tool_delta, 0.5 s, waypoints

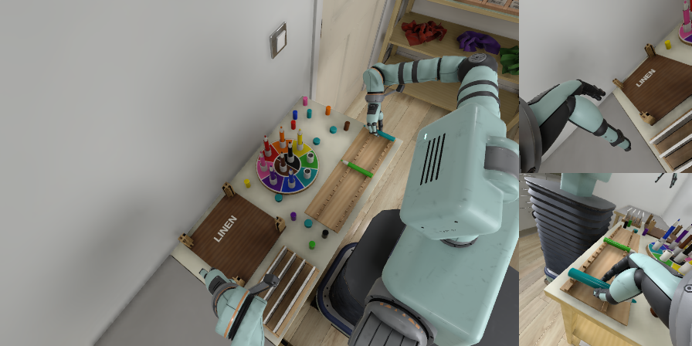R 343 904 633, 38 88 -28, -59 0 -81, 4, tips 13 27 104, 13 51 105, 5 36 60. L -160 678 77, 0 100 -1, 80 0 -60, 81, tips 13 10 103, 18 -89 104, 3 -90 105. Base. Camera 1684, -11 87 47, 99 12 0

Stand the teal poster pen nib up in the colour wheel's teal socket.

R526526429494474479496t501512496i502488496m500500495 L500500500 B500500500
